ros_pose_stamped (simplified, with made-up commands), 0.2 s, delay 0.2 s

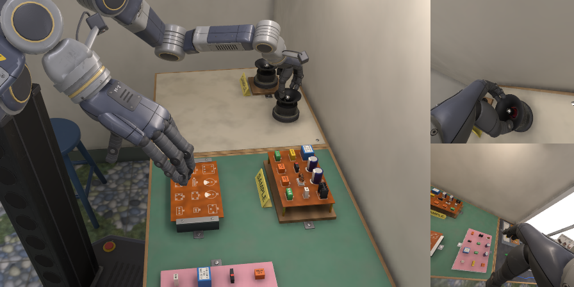R 357 -262 377, 0 0 -100, 100 0 0, 96, tips 15 -12 123, 21 106 124, 4 106 125, -13 107 122, -28 104 102. L 534 427 101, 1 -1 -100, -49 -87 0, 49, tips 15 -15 125, 24 -79 125, 6 -78 125, -10 -40 66, -21 -39 60. Base. Camera 555 -682 777, -18 75 -63, 98 21 -2
right_pose: {position: {x: 0.3567, y: -0.2624, z: 0.3768}, orientation: {x: -0.707, y: -0.707, z: 0.001, w: 0.000}}
right_gripper: {position: 0.0960}
right_thumb: {thumb_x: 0.0149, thumb_y: -0.0120, thumb_z: 0.1231}
right_index: {index_x: 0.0211, index_y: 0.1057, index_z: 0.1242}
right_middle: {middle_x: 0.0039, middle_y: 0.1063, middle_z: 0.1253}
right_ring: {ring_x: -0.0125, ring_y: 0.1067, ring_z: 0.1216}
right_little: {little_x: -0.0282, little_y: 0.1044, little_z: 0.1022}
left_pose: {position: {x: 0.5336, y: 0.4271, z: 0.1013}, orientation: {x: 0.967, y: -0.256, z: 0.005, w: 0.004}}
left_gripper: {position: 0.0488}
left_thumb: {thumb_x: 0.0147, thumb_y: -0.0146, thumb_z: 0.1245}
left_index: {index_x: 0.0235, index_y: -0.0787, index_z: 0.1255}
left_middle: {middle_x: 0.0061, middle_y: -0.0781, middle_z: 0.1251}
left_ring: {ring_x: -0.0102, ring_y: -0.0400, ring_z: 0.0661}
left_little: {little_x: -0.0215, little_y: -0.0391, little_z: 0.0595}
base: {forward: 0.0000, left: 0.0000, turn_left: 0.000}

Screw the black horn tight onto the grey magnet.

right_pose: {position: {x: 0.3566, y: -0.2623, z: 0.3767}, orientation: {x: -0.707, y: -0.707, z: 0.001, w: 0.000}}
left_pose: {position: {x: 0.5334, y: 0.4263, z: 0.0951}, orientation: {x: 1.000, y: 0.006, z: 0.001, w: 0.001}}
left_gripper: {position: 0.0484}
left_thumb: {thumb_x: 0.0148, thumb_y: -0.0142, thumb_z: 0.1245}
left_index: {index_x: 0.0239, index_y: -0.0793, index_z: 0.1256}
left_middle: {middle_x: 0.0061, middle_y: -0.0780, middle_z: 0.1252}
left_ring: {ring_x: -0.0102, ring_y: -0.0400, ring_z: 0.0662}
left_little: {little_x: -0.0212, little_y: -0.0391, little_z: 0.0597}
base: {forward: -0.0002, left: 0.0000, turn_left: 0.000}
